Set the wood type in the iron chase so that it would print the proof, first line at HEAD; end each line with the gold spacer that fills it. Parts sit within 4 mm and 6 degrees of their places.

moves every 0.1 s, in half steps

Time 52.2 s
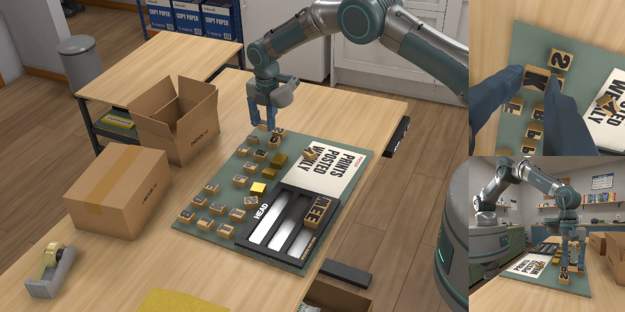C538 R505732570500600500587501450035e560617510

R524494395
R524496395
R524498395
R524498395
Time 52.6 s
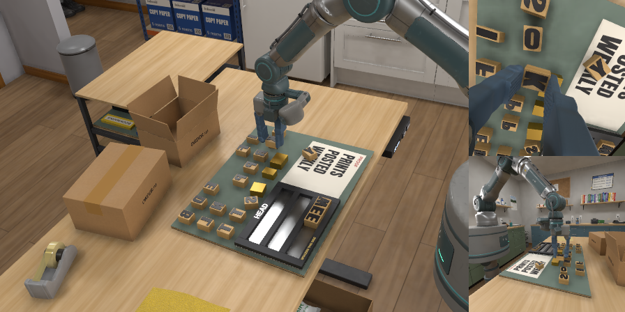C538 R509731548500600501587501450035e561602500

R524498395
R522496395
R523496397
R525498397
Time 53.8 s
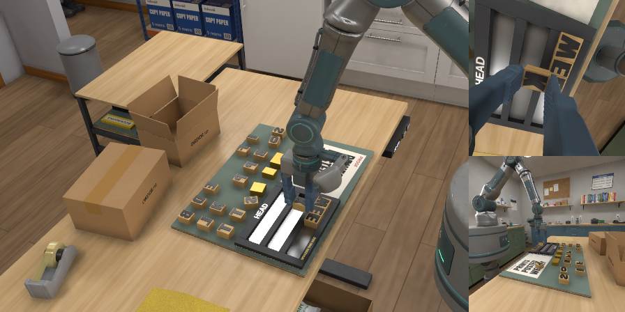C538 R523732482500600501586500450035e559581467

R518510427
R512510455
R505506482
hold
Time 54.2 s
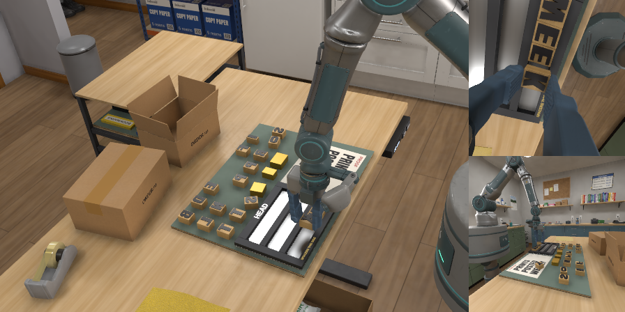C538 R525734471500600500587500450035e557581461

hold
hold
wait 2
R500498502
hold
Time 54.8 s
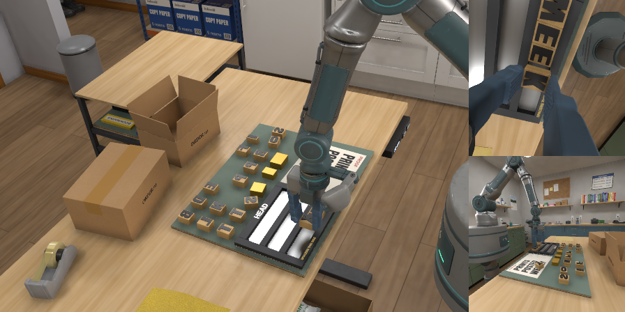C538 R525734471500600500587500450035e557581462

hold
hold
R502510498
R502520498
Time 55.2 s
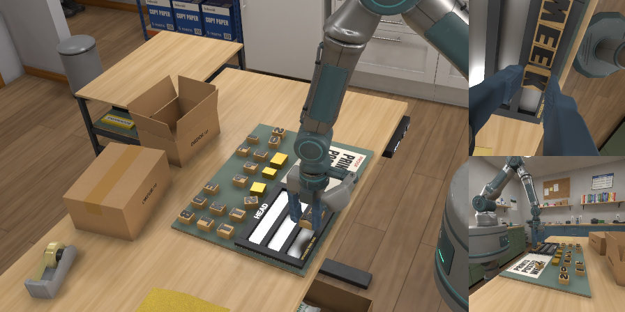C538 R525735471500600500587500450035e556581462

R500522500
R500516500
R504512502
R504510506
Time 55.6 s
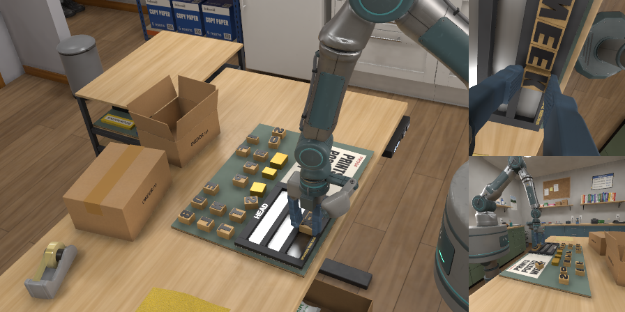C538 R525739471500600500587500450035e553585463

hold
hold
R502498500
hold
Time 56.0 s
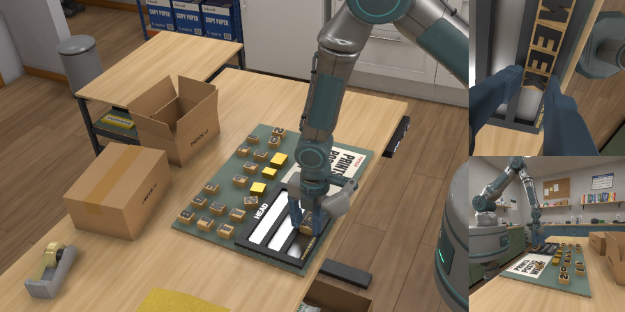C538 R525740472500600500587500450035e553585463

R502498500502500500510
R502498500500500500505
hold
hold
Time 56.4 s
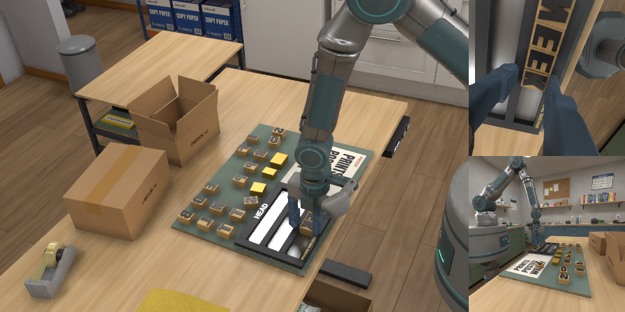C538 R525740472500600500587500450040e553585463

hold
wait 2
R502496500
R504490498
R506474498
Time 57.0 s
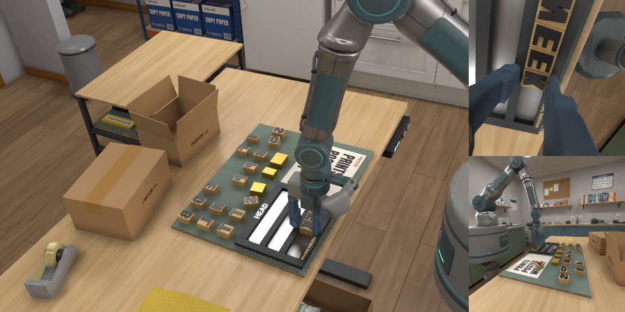C538 R526740472500600500587500450040e553585463

R502462498
R478468501
R452480507
R425488512
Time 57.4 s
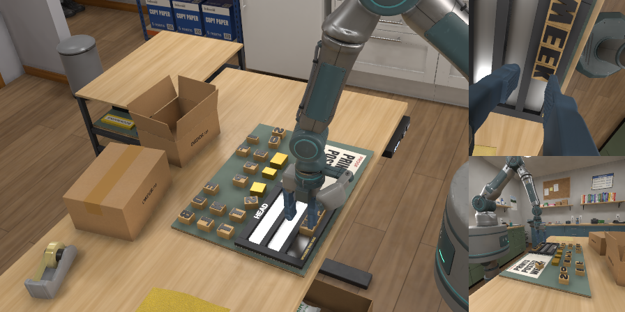C538 R521734473500600500587500450040e556582462

R409490513
R403492513
R403496515
R403498515
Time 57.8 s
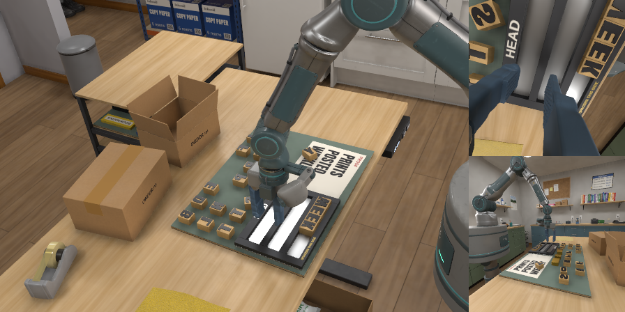C538 R500732476501600500587499450040e550588462

R403498515
R403496515
R403496515
R403498513
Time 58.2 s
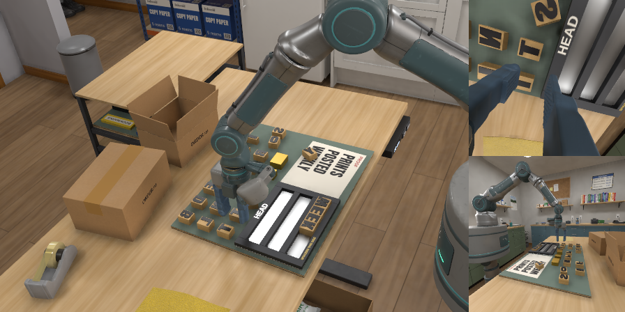C538 R479732480501600500586499450040e542599463

R407502513
R423508512
R446512509
R472506503
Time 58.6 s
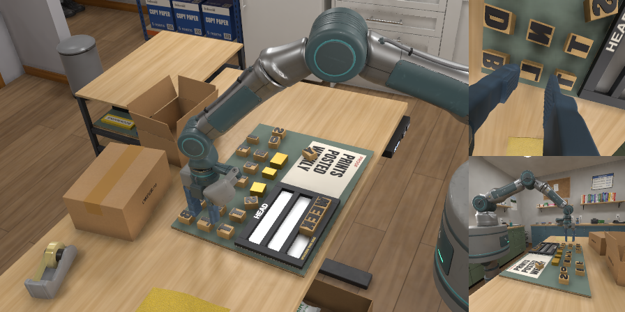C538 R462734482501600500586499450040e536612463

R492500500
hold
hold
R502510502
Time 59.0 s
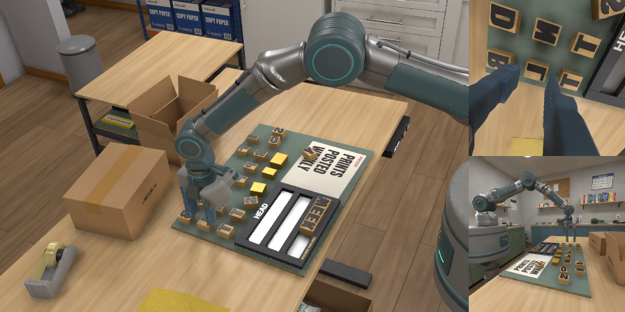C538 R461735482500600500586500450040e535613463

R502524504
R502530502
R502524500
R504516498
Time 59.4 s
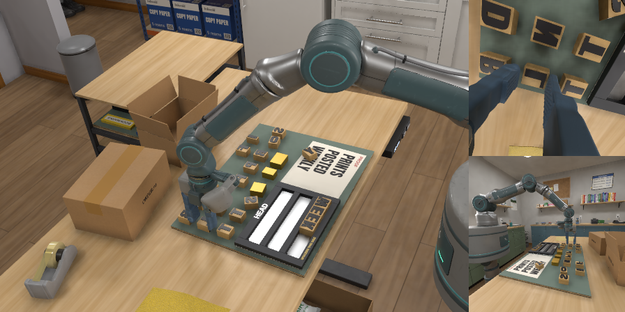C538 R461740483500600500586500450040e534617464

R502510500
R502504500
hold
hold
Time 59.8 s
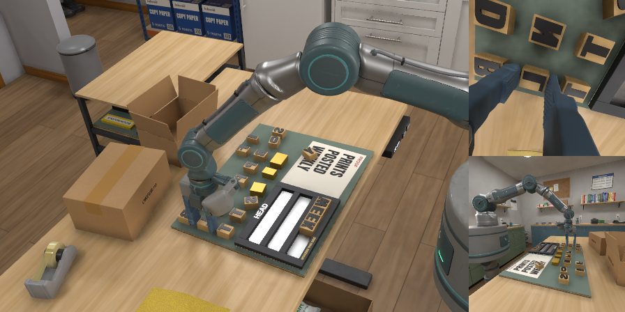C538 R461742483500600500586500450040e533618464

hold
hold
R502498500500500500489
hold
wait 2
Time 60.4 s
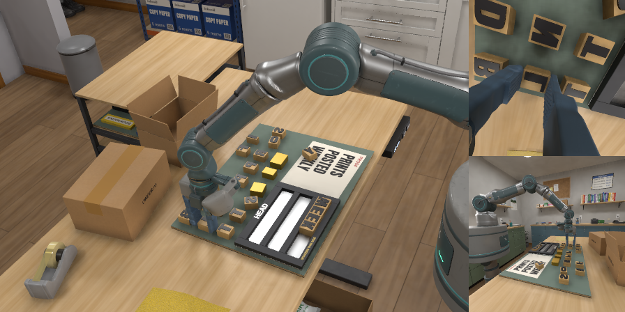C538 R461742483500600500586500450035e533618464

hold
hold
R502492498
R502468500500500502490
R506446498
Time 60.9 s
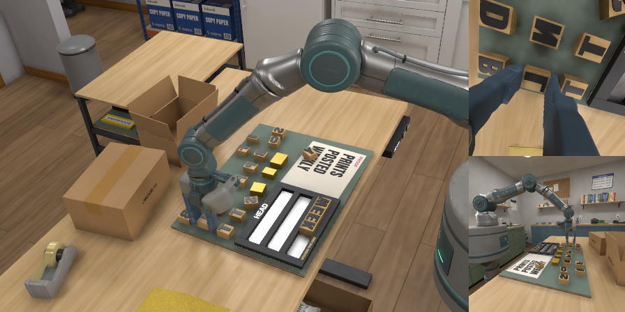C538 R461738483499600500587501450035e534616464

R526446493
R549466485
R571480480
R587488477
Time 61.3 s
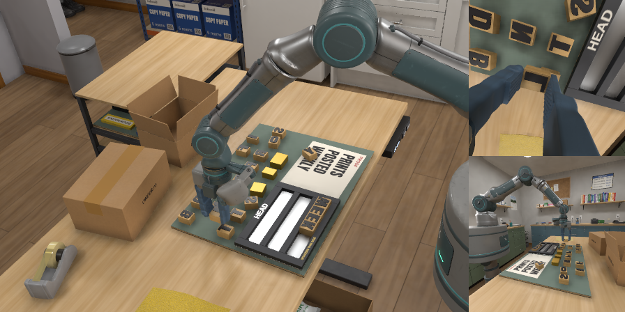C538 R472732480499600500587501450035e539604462

R595494475500500498500
R595498473
R593498473
R595498473
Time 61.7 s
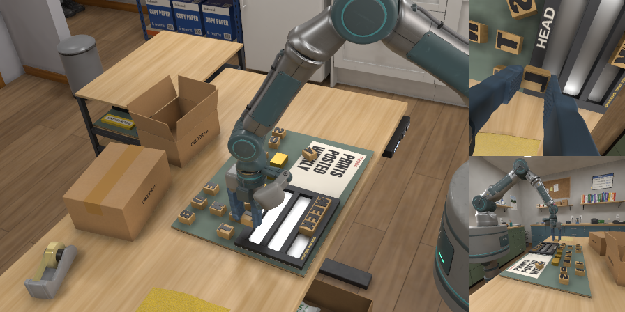C538 R492732474499600500587501450035e547592460

R595498473
R595498473
R595500475
R591504475
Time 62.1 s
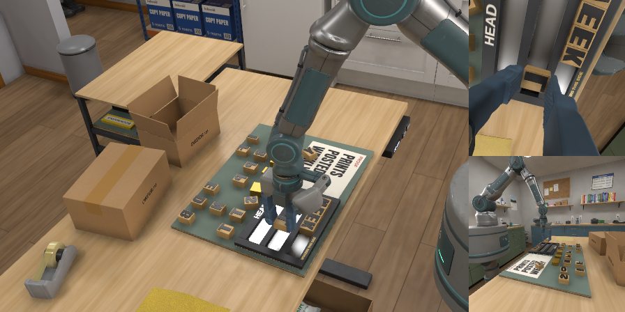C538 R512732468499600500587501450035e553583458

R575508478
R553510485
R530508492
hold
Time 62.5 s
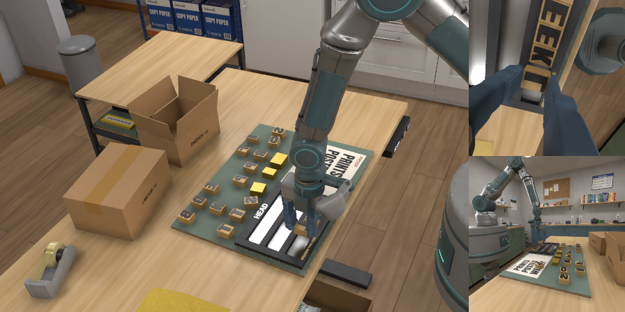C538 R522734465500600500587500450035e555581457

hold
hold
R502508500
R502520500
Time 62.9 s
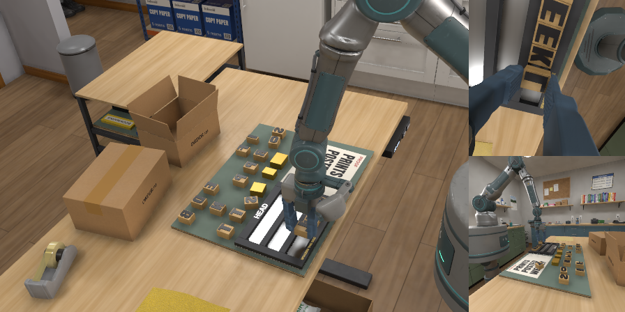C538 R522736465500600500587500450035e554582457

R500524500
R500518500
R502510502
R504504504
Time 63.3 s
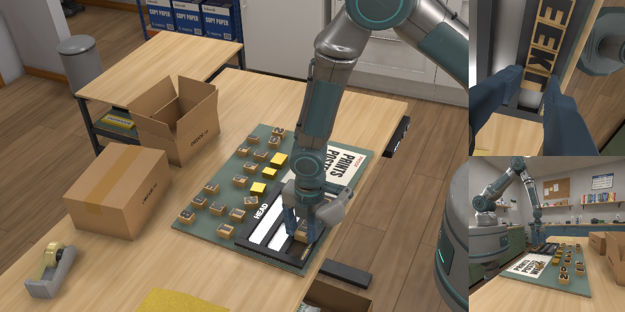C538 R522740466500600500587500450035e552585458

R504500504
hold
hold
R502498500500500500510
R502498500500500500505
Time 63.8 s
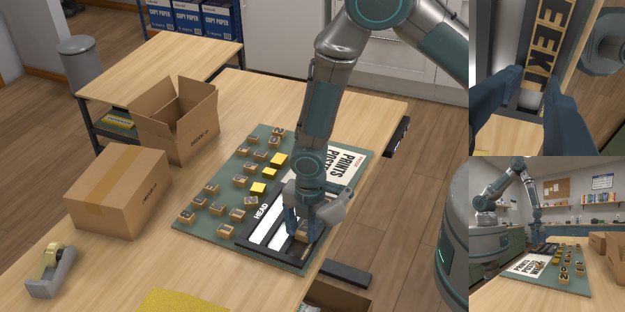C538 R522740466500600500587500450036e551586459

hold
hold
hold
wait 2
R502496500
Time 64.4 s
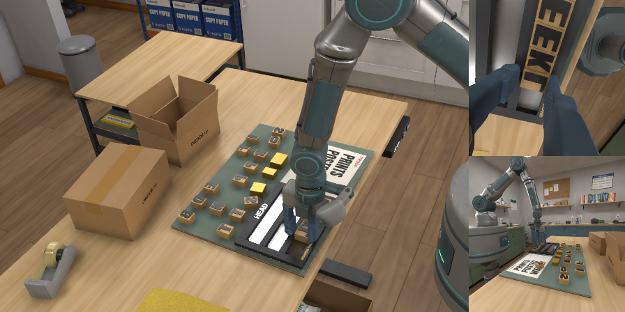C538 R522740466500600500587500450040e551586459

R504490500
R506476498
R506462502500502500500
R507466524500506500500
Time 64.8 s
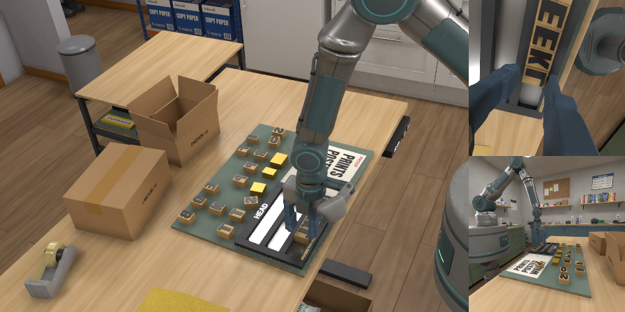C538 R522736466500600500586500449040e554582458

R509480552500510500500
R512488579500514500500
R513490595500518500500
R515492601502518500500
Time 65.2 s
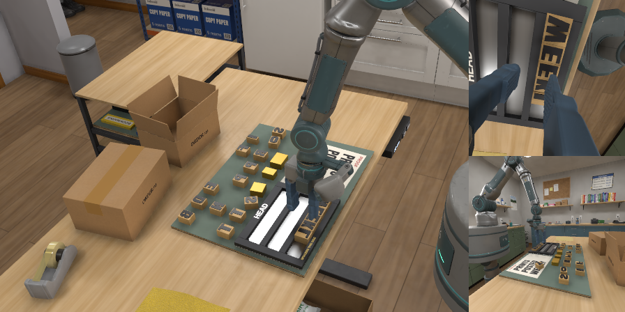C538 R525733481500600499581500441040e559581468

R516496603502520500500
R515498601502520500500
R514498603502520500500
R514496603502518500500
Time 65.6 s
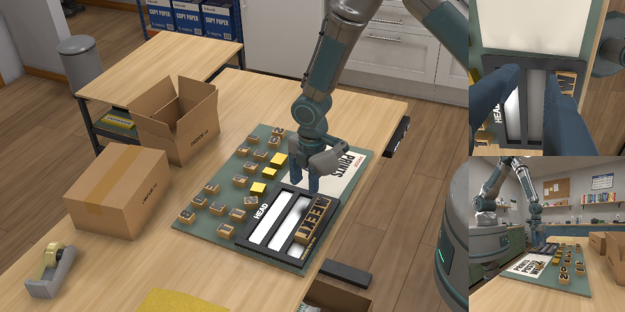C538 R528732503500600500571500430040e563583481

R515496601502518500500
R515498601502518500500
R513498601502520500500
R513498599502520500500
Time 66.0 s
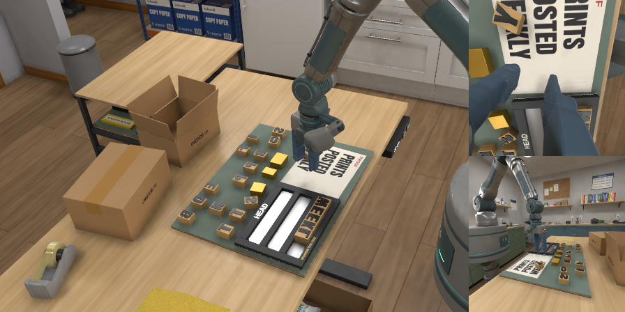C538 R530732523500600500563500422040e568587493

R515500595502518500500
R512506579502514500500
R509510558502512500500
R505506528
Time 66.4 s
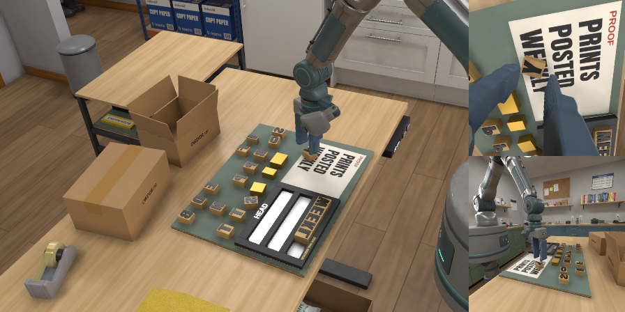C538 R533734543500600499551499414040e571592502

R502500508
hold
hold
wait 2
R500496496
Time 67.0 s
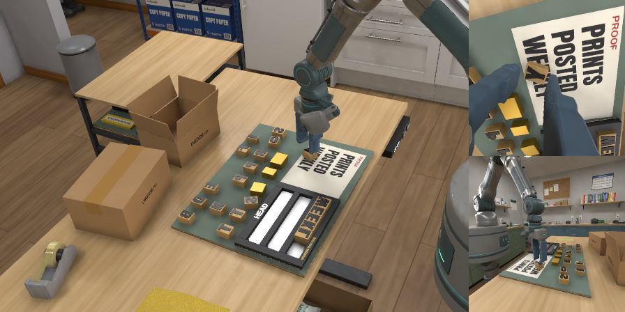C538 R533734544500600500551500414040e571593502

hold
hold
hold
R502510498500502500500
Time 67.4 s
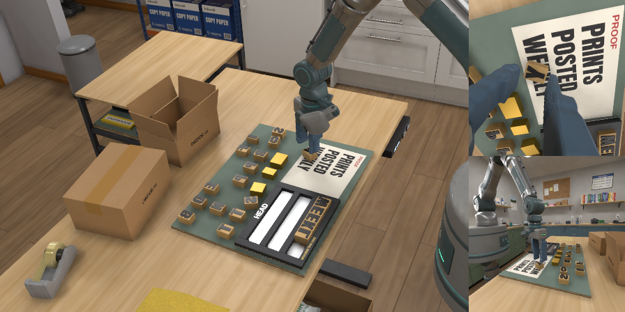C538 R533734544500600500551500414040e571593502

R500522498500504500500
R500528498
R500524498
R502516498
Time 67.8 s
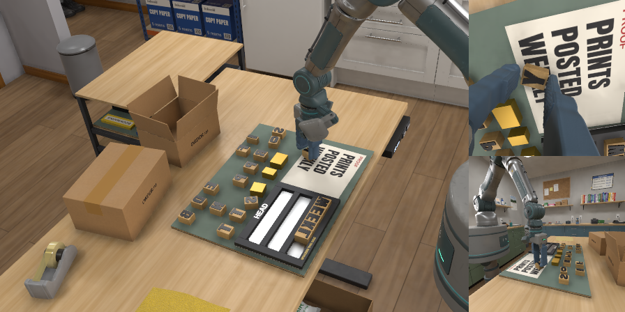C538 R533740544500600500549500413040e569597504

R502510498
hold
hold
hold
R502498498500500500489
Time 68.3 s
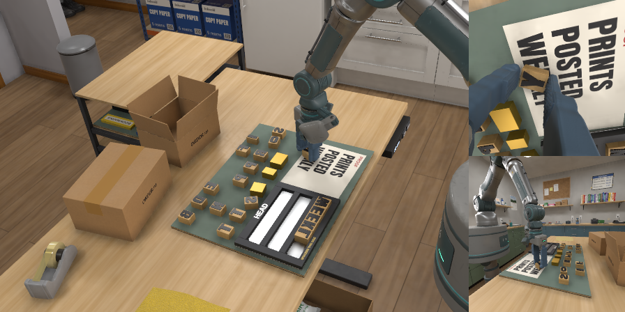C538 R533742544500600500549500413040e568598504

hold
hold
hold
hold
hold
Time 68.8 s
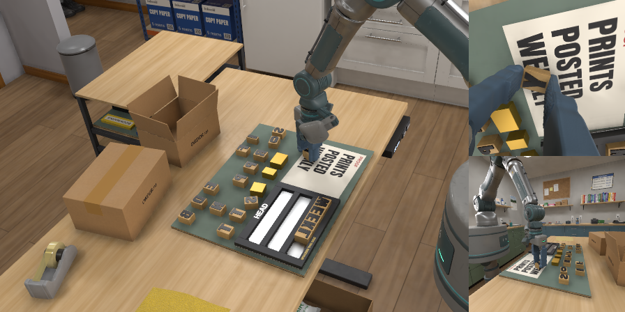C538 R533742544500600500549500413035e568598505

R502482498
R502454498500500500490
R499444482500498500500
R494460456500494500500
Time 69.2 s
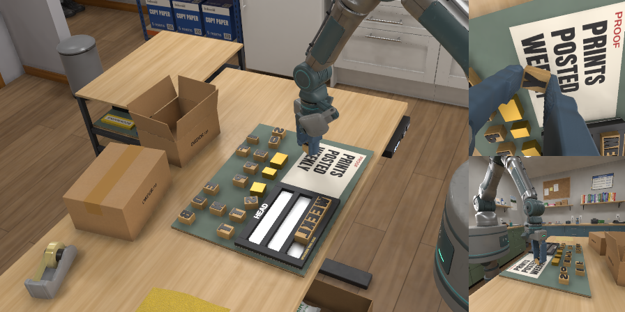C538 R533735543500600500550500413035e570593502

R488480427500488500500
R485486403500482500500
R484490389500480500500
R484494385500480500500
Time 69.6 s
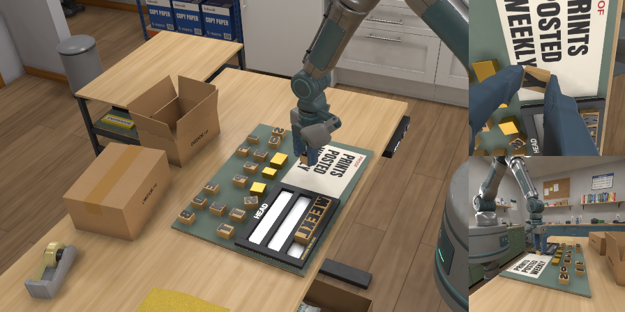C538 R530732524500600501560501420035e567586491

R482498387498480500500
R482500387498480500500
R482498387498480500500
R484498385498480500500
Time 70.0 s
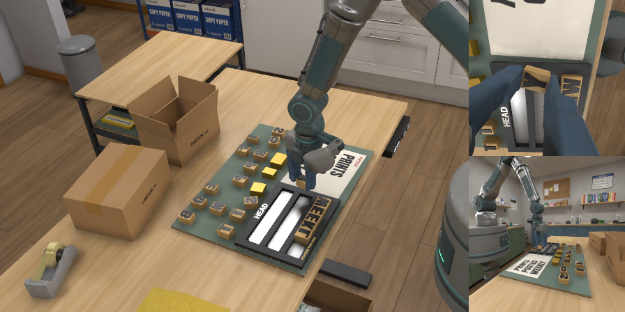C538 R525732500500600501571501429035e562582478

R484498387498480500500
R482498387498480500500
R482498387498480500500
R482502387498480500500
